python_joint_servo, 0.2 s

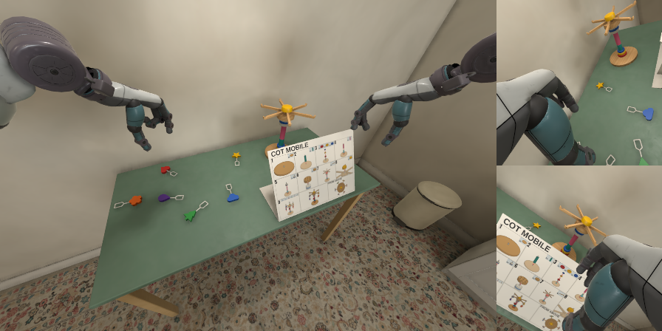R joints 102 81 -57 114 87 -68 11, 662 -408 366, 0 0 -100, 92 39 0, 69, tips 21 9 154, 31 110 156, 8 86 148. L joints 123 69 -81 123 78 -68 33, 663 250 366, 1 0 -100, -92 39 -1, 48, tips 21 -11 153, 21 -105 155, 9 -55 93. Torso joints 408. Base. Head -2 43. Camera 228 -3 644, 73 -3 -69, -4 -100 0
right.servo_j([1.772, 1.406, -1.002, 1.997, 1.512, -1.189, 0.197])
right.gripper.move(0.069)
right.move_thumb(0.021, 0.009, 0.154)
right.move_index(0.031, 0.110, 0.156)
right.move_middle(0.008, 0.086, 0.148)
left.servo_j([2.154, 1.209, -1.416, 2.141, 1.362, -1.185, 0.582])
left.gripper.move(0.048)
left.move_thumb(0.021, -0.011, 0.153)
left.move_index(0.021, -0.105, 0.155)
left.move_middle(0.009, -0.055, 0.093)
torso.move(0.408)
base.move(0.000, 0.000, 0.000)
head.move(-0.042, 0.756)

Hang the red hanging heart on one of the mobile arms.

right.gripper.move(0.080)
right.move_thumb(0.021, -0.012, 0.152)
right.move_index(0.022, 0.126, 0.154)
right.move_middle(0.008, 0.054, 0.098)
left.move_index(0.022, -0.104, 0.155)
left.move_middle(0.009, -0.054, 0.092)
